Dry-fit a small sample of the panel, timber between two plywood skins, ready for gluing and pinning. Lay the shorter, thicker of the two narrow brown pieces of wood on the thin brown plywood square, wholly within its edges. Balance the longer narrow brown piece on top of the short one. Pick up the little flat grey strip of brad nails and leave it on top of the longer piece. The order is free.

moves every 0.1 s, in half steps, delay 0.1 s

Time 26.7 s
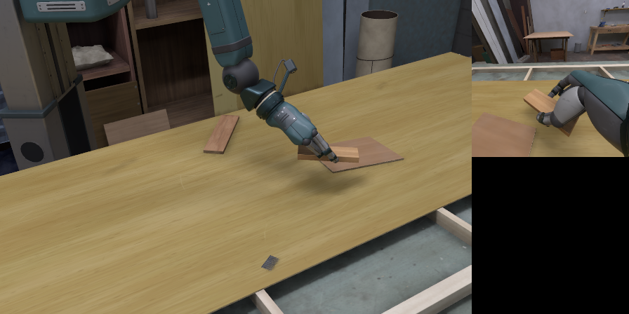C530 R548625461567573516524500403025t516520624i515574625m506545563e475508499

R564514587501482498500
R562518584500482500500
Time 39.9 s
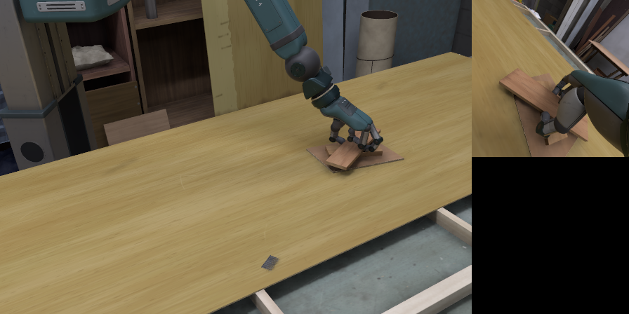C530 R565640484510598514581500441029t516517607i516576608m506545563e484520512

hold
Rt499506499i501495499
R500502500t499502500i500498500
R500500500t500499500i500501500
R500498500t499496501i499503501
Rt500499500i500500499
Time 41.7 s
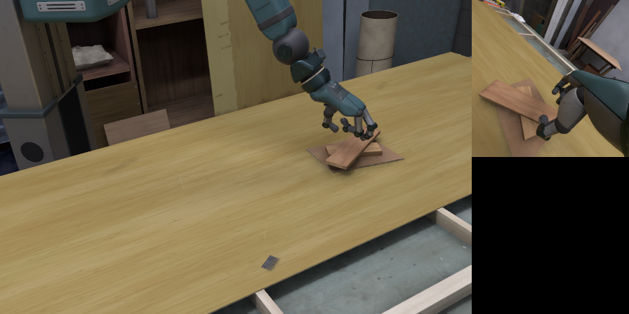C530 R557626473520597515570497429035t515513611i515581612m506543574e478504506

R438488420506532487500t500502500i500498499m500501500
R438492420507532485500t500500497i500500497m500500501
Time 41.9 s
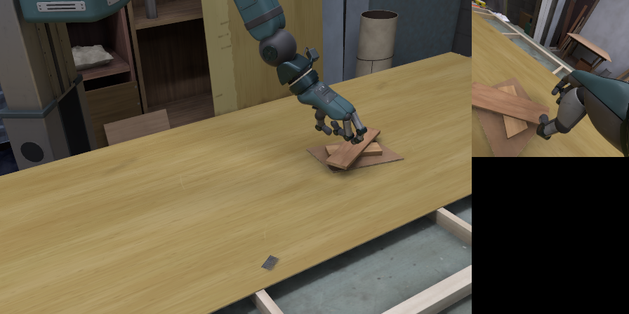C530 R551624465526595515561495421032t515514611i515579612m506543574e475502501

R436496420507532485500t500501500i500499500m500500499
R436498420505532485500t501500497i500500497m500500501
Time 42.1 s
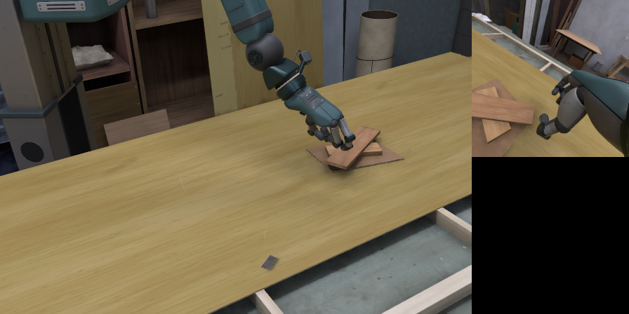C530 R545623456533593514552494415032t515515609i516579610m506543574e472501497

R436502420505530485500t500501500i500498499m500500499
R436504420505532485500t501501498i501500498m500500501
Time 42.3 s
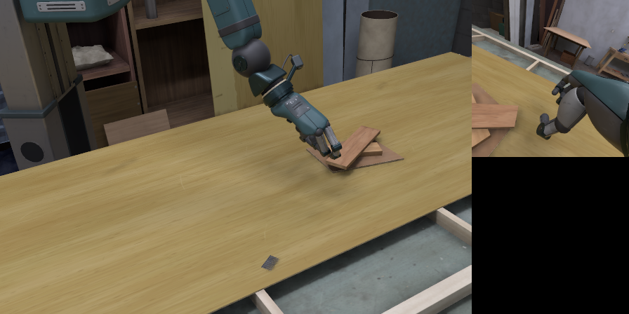C530 R539623448540591511541494409031t515515609i516578609m506543574e469502493

R437506418505532485500i500500499
R435506417503530484500t500499500i500501500
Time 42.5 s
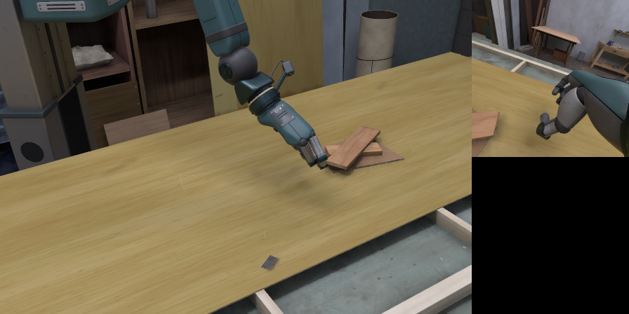C530 R531623438547588508527494404030t516516608i516578608m506543574e465503489

R435510417503530484500t500502500i500498500m500500499
R432512418504530482500t500499500i500501500m500500499
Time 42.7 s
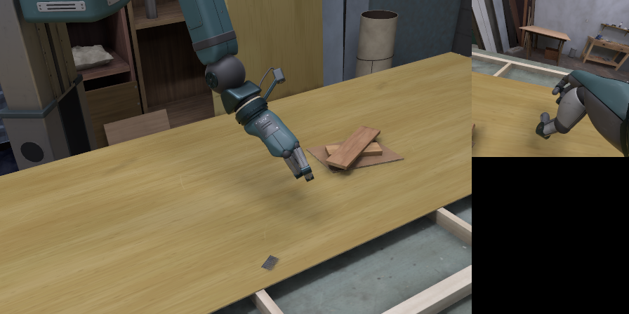C530 R526624431551586505519494402031t516515608i516578608m506543575e462505485

R433514416502532482500t500502499i500498499
R433518416502530482500t500504499i500496498m500500497
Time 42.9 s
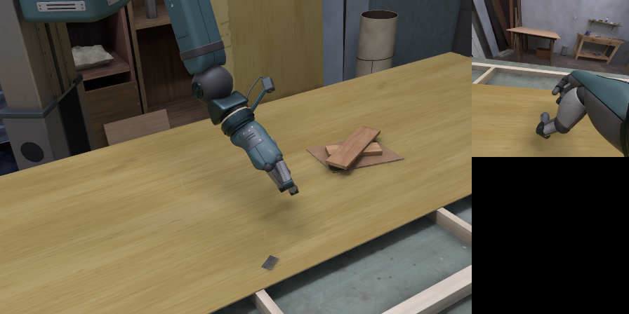C530 R520625423557582500508494400030t516516608i516578608m506543574e458508481

R435522417502530482500t500507499i501493498
R436526421502528482500t500499499i500501500m500500501
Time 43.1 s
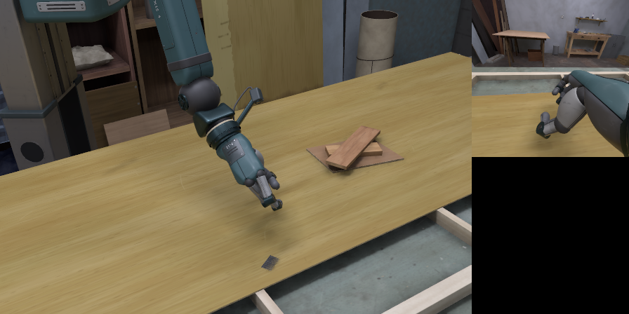C530 R514627414562578494497495400026t516518607i516575607m506543572e455512477

R443530432501524485500
R455532445500518487500t500496500
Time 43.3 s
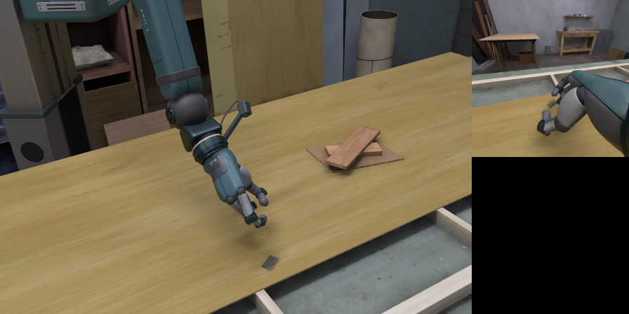C530 R508630406566574489487496401025t516519607i516574607m506543573e451517474

R470530465499512491500
R483524482499506496500
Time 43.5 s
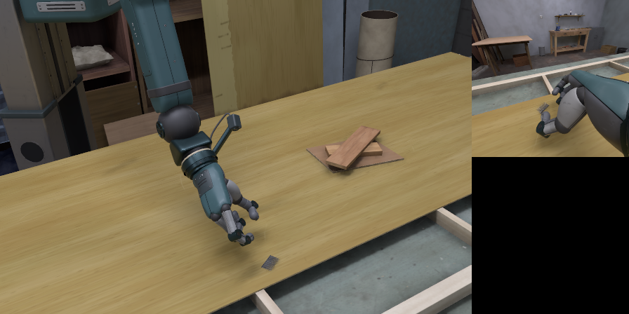C530 R504633401568571485481497402028t516517607i516577607m506543574e449522472

hold
hold
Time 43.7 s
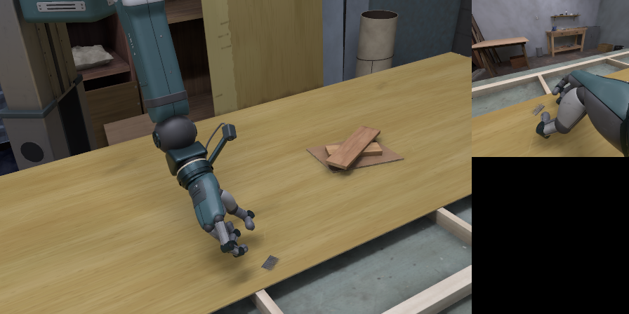C530 R503635399569570484479497402029t516517607i516577607m506543574e449523472

R498500499
hold
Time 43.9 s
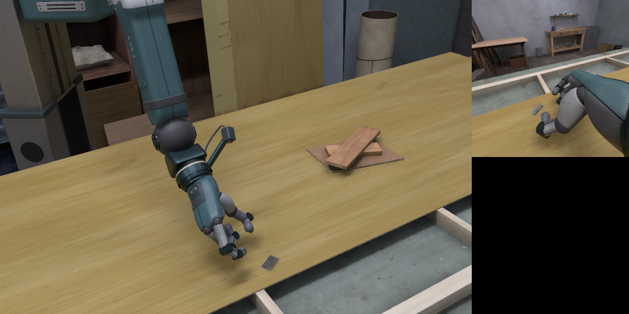C530 R502635399569570483479497402029t516517607i516577607m506543574e449523472

R500498500
R500488500
